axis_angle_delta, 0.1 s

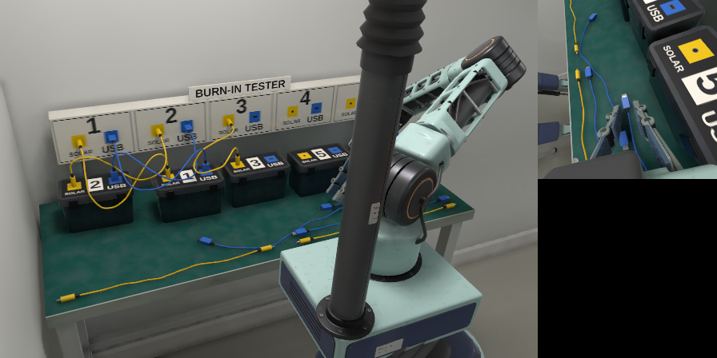R 465 -179 51, 3 54 -84, 100 -6 0, 26. Camera -530 473 795, 78 -35 -52, -39 -92 4

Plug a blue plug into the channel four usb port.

position: 0.0 0.1 -0.2; rotation: -0.82 -0.29 -0.49 0.2
